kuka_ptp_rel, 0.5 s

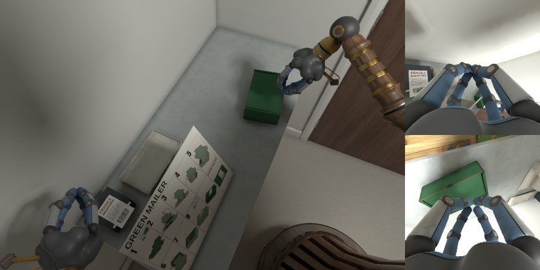R joints 10 10 0 99 24 -95 -66, 674 -224 172, 27 37 -89, 41 79 45, 13, tips 0 -16 179, 17 0 179, 0 16 179, -16 0 179. L joints -69 -52 79 98 122 -29 121, 657 570 370, 91 -34 -21, 29 20 94, 3, tips 0 8 178, 12 -3 180, 0 -14 178, -13 -2 179. Torso joints 608. Base. Camera 293 396 972, 44 -25 -86, -59 -80 -7

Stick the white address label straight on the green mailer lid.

R: PTP_REL {A1 0.04, A2 -0.08, A3 0.03, A4 0.08, A5 0.04, A6 0.00, A7 -0.06}
R: GRIP(13.2)
L: PTP_REL {A1 -8.68, A2 7.81, A3 12.95, A4 -23.60, A5 3.56, A6 -21.06, A7 -31.15}
L: GRIP(55.5)
L: SET_thumb({thumb_x 0.0, thumb_y 31.6, thumb_z 1.5})
L: SET_index({index_x 31.0, index_y 0.8, index_z 1.7})
L: SET_middle({middle_x -0.2, middle_y -23.8, middle_z 2.0})
L: SET_ring({ring_x -29.8, ring_y 0.4, ring_z 1.7})
